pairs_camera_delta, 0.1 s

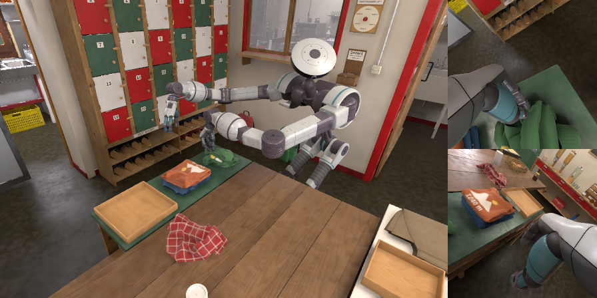R -331 -139 1622, -1 86 51, -28 49 -83, 74, tips 21 11 153, 30 105 155, 6 105 154. L -82 -5 1671, 30 91 29, 77 -5 -64, 0, tips 20 -48 154, 31 -60 154, 6 -62 155. Base. Camera 902, 2 -86 -51

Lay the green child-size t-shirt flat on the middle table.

R: grip=+1 thumb thumb_x=+0 thumb_y=+0 thumb_z=+0 index index_x=+0 index_y=+0 index_z=+0 middle middle_x=+0 middle_y=+0 middle_z=+0 | L: position x=+1 y=-4 z=-4 rotation rx=+0.5 ry=-0.6 rz=+0.5 thumb thumb_x=+3 thumb_y=-21 thumb_z=-8 index index_x=-2 index_y=+12 index_z=-5 middle middle_x=+1 middle_y=+8 middle_z=-4 | base forward=+0 left=+0 turn_left=+0.0
